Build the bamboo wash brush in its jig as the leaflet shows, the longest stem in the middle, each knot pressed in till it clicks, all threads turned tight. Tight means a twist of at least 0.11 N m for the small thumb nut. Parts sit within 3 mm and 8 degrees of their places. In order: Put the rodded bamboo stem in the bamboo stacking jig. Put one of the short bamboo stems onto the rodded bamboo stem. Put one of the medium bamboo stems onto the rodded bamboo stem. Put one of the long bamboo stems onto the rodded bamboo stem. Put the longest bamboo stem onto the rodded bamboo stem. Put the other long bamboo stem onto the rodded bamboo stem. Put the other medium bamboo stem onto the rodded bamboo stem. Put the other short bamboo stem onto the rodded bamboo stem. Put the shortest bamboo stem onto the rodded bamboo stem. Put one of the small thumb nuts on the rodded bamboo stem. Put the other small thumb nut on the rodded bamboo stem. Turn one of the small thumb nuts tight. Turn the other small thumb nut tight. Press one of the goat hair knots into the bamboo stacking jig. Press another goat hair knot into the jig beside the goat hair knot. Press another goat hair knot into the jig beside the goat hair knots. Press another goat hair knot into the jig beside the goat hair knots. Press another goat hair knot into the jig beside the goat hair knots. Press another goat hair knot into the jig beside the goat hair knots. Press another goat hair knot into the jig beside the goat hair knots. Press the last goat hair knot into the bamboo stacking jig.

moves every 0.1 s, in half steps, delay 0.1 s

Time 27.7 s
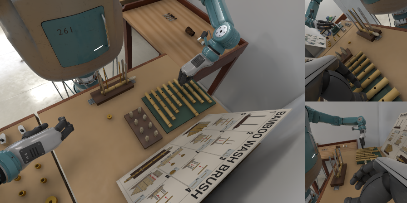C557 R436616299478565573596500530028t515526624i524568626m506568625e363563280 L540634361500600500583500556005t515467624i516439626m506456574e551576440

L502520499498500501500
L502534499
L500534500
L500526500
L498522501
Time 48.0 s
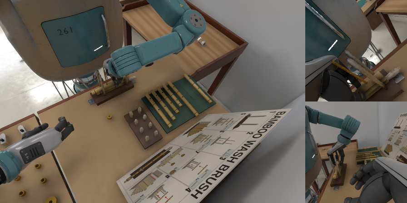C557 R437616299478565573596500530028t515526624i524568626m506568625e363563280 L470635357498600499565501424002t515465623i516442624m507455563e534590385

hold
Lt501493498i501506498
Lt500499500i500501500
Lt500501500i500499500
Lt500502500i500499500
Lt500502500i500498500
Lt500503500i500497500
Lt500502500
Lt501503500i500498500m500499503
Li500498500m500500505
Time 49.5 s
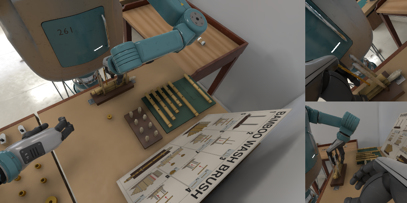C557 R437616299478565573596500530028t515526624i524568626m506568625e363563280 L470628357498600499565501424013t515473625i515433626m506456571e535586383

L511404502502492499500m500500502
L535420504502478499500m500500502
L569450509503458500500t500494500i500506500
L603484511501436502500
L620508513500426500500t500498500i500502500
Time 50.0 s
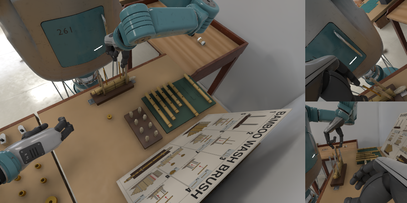C557 R436616299478564573596500530028t515526624i524568626m506568625e363563280 L480608359498600499580501440010t515471625i515436626m506456574e546576396

L622518514502426499500t501494498i501506498m500500499
L611522512502436499500t500499500i500501500m500501500e530488625
L597528510502448499500e517488600
L589532509502456499500m500500501
L584536510502462499500
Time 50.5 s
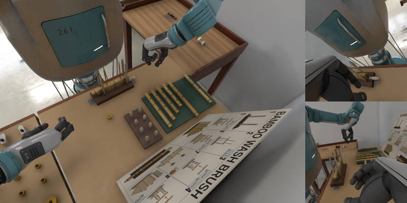C557 R437616299478565573596500529028t515526624i524568626m506568625e363563280 L512614363499600500600501499005t515468624i515438626m506457574e553575427

L582538509499466498500
L580540508499466498500
L582540509502466499500
L582540509502466499500
L580540508499466498500
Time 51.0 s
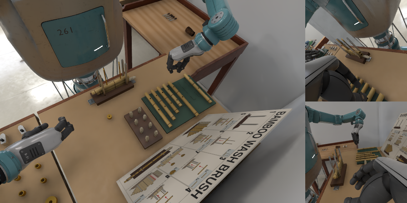C557 R437616299478565573596500530028t515526624i524568626m506568625e363563280 L532624365499600500596501528006t515468625i515438626m506456575e552575439

L580540508499466498500
L578536507500468497500
L568532507502472499500
L546524505500480500500
L521510502
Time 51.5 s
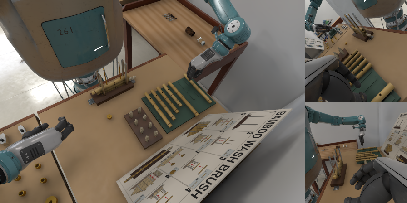C557 R437616299478565573596500530028t515526624i524568626m506568625e363563280 L552634367499600500584501554006t515468625i515438626m506456575e551576443

L506502501
hold
hold
L498520501e500498497
L498538501498500501500
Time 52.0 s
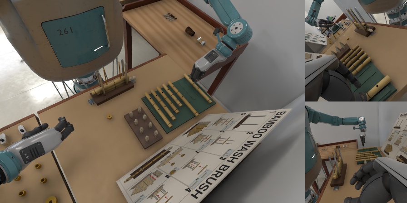C557 R437616299478565573596500530028t515526624i524568626m506568625e363563280 L553636368500600500583500556006t515468625i515438626m506456575e551576443

L500538500
L500530500
L500516500
L500506500
hold
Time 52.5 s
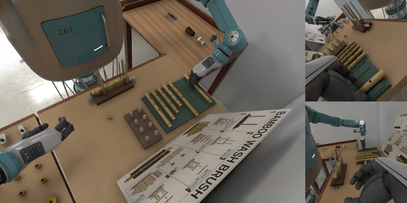C557 R437616299478565573596500530028t515526624i524568626m506568625e363563280 L553642368499600499583501556006t515468625i515438626m506456575e551578442

Lt500496500i500504500
Lt500494500i501506500
Li501506500
Lt500497499i500504499m500500499
L498500504t500496498i500504498m500500497
L483502525i501504498
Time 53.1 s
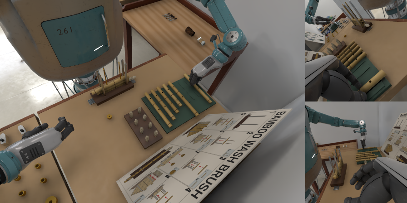C557 R437616299478565573596500530028t515526624i524568626m506568625e363563280 L553642368499600499583501556002t515466625i516441626m506456574e551578442

L469502545m500500497
L463500555t501497499m500500497
L465500551i500502499m500500498
L478500531t500499500i500501500m500500501
Lt500501500i500499500
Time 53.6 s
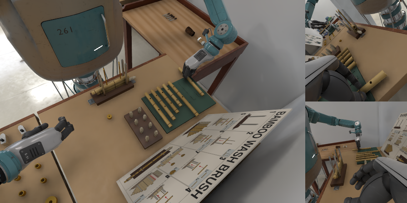C557 R437616299478565573596500530028t515526624i524568626m506568625e363563280 L546642379500600499583501556001t515465624i516442625m507456570e548573454

L500502503t500502500i500498500
Lt500502500i500498500m500500501
Lt500502500i500498500
hold
L500504497i499498500m500500501
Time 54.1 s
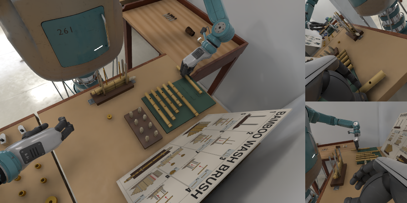C557 R437616299478565573596500530028t515526624i524568626m506568625e363563280 L545642380499600499583501556005t515468624i516439625m507456572e548573455

L502510499
L500508500m500500502
hold
hold
Lt501495500i501505500
hold
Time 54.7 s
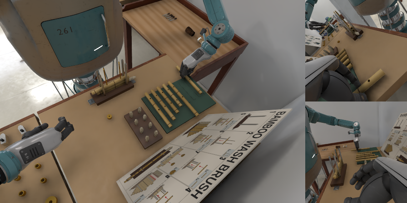C557 R437616299478565573596500530028t515526624i524568626m506568625e363563280 L545643379499600499583501556006t515468624i515438625m507456574e548573454

Li501506500
Li500504499
Lt501491497i501509496m500500498
Lt501485495i502514494m500500497
L497488500500502500500t502484494i503515494m500500497
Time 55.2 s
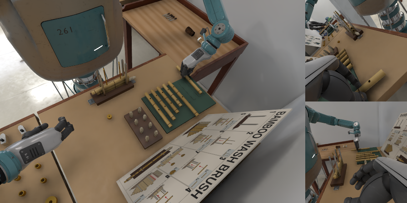C557 R437616299478565573596500530028t515526624i524568626m506568625e363563280 L545643379499600499583501556002t515466624i516442625m507456573e548573454

L488458497501506502500m500500497
L471432491500516500500m500500497
L453422487500528500500m500500497
L433426480501542502500m500500497
L410438472501554502500e517510442
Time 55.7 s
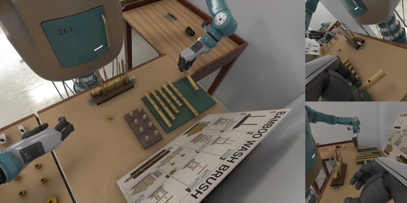C557 R437616299478565573596500530028t515526624i524568626m506568625e363563280 L538629377499600499591501542001t515465624i517442625m507456568e549571452

L395448469498562501500m500500497e519516421
L389452468500566500500e516522401
L389454468501566502500m500500497e509524381
L391454467501566502500e500516366
L389454468501566502500
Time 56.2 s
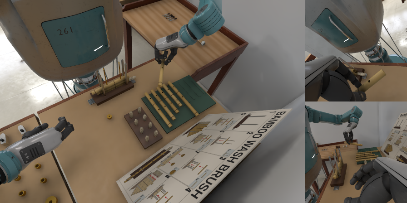C557 R437616299478565573596500530028t515526624i524568626m506568625e363563280 L509615369499600500599501485001t515465624i517442625m507456564e553576424

L388454466501566502500m500499499
L392458468501564502500
L399466471500558500500
L412478476498548501500
L431494481500534503500e452492421
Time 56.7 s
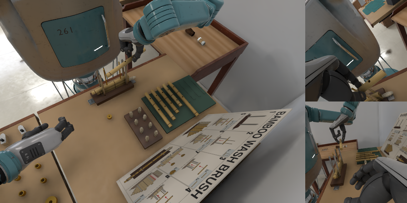C557 R437616299478565573595500530028t515526624i524568626m506568625e363563280 L481605360499600501574501433002t515465624i517442625m507455563e541576386

L446506485501522502500
L455512486500518500500
L466512491498512501500
hold
L497502500
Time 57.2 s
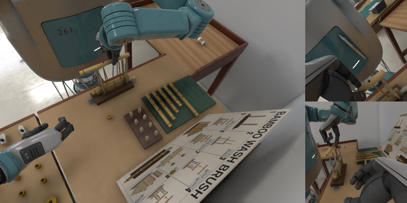C557 R436616299478565573596500530028t515526624i524568626m506568625e363563280 L469606356499600502561502421002t515465624i517442625m507455563e534576376

hold
hold
L502504499502492506500
L503508500503484510500
L503510500
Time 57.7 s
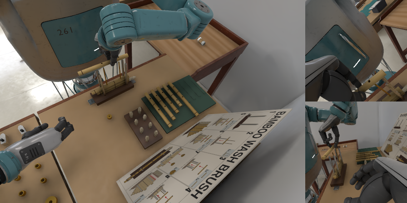C557 R436616299478565573596500530028t515526624i524568626m506568625e363563280 L469607356496600502564504423002t515465624i517442625m507455563e535578378

L500510500500496503500
L499512498
L500516500
L501520502t503485495
L500528500
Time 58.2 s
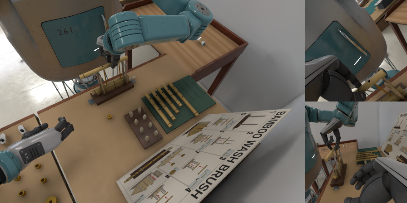C557 R437616299478565573596500530028t515526624i524568626m506568625e363563280 L469610356494600502566506425002t515465624i517442625m507455563e535581380

L500540500
L500554500
L500564500
L500566500
L500554500
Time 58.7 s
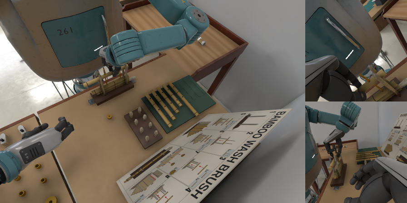C557 R437616299478565573596500530028t515526624i524568626m506568625e363563280 L469624356494600502566506426002t516465624i517442625m507455563e534589383

L500538500
L500522500
hold
hold
hold
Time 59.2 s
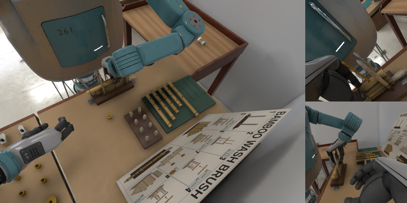C557 R437616299478565573596500530028t515526624i524568626m506568625e363563280 L469631356494600502566506425002t516465624i517442625m507455563e534591384

Lt501492498i500507498
Lt500499500i500501500
Lt500501500i500499500
Lt500502500i500499500
Lt500502500i500498500
Lt500502500i500498500
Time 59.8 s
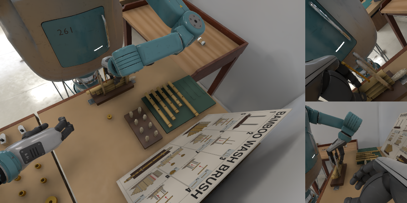C557 R437616299478565573596500530028t515526624i524568626m506568625e363563280 L469631356494600502566506425006t515468624i516440626m507455563e534591384

Lt501505500i500495500m500502503
Lt500504500i499495500m500501503
Lm500501507
Lm500501507
Lm500502504
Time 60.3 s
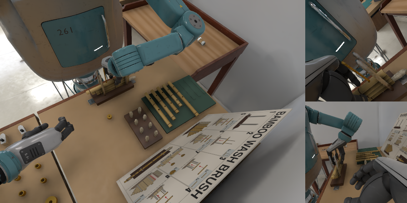C557 R437616299478565573596500530028t515526624i524568626m506568625e363563280 L469631356494600502566506426012t515472624i516434626m507457570e534591384

Lm499500502
L500484500t500501500i500499500m499500502e504486495
L500454500e507472490
L500426500t500501500m500499502e506462485
L500408500e506456481
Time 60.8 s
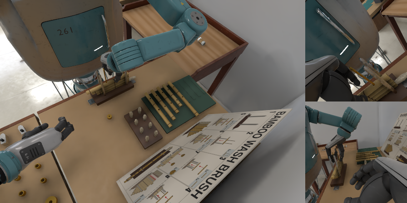C557 R437616299478565573596500530028t515526624i524568626m506568625e363563280 L469622356494600502567506426013t515473624i516433626m506457573e535586382

L514414499500490500500m500499501e516456498
L537436500502470499500
L566466498502448499500t500495500i500506500
L592494496503428498500
L604514495502422496500
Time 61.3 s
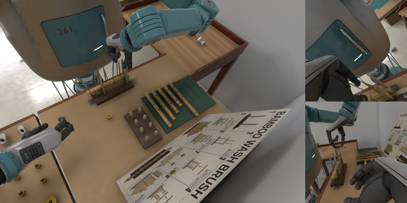C557 R437616299478564573596500530028t515526624i524568626m506568625e363563280 L482608356495600501588505454008t515470624i516437626m506457574e545579395

L600524498502428496500t500497499i500505498
L592530499500438497500t500499500i500501499
L583534498500448497500i500499500e519494586
L578540497500456497500
L573544498500460497500
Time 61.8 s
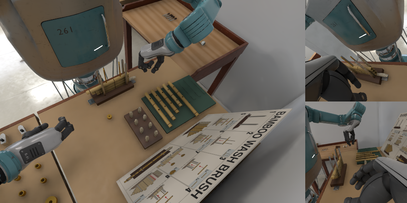C557 R437616299478565573596500530028t515526624i524568626m506568625e363563280 L506617356497600500600503508005t515468624i516439625m506456574e552578421

L572544496500462497500
L572544496500462497500
L570546498500462497500
L572546499500462497500
L568542497500466497500
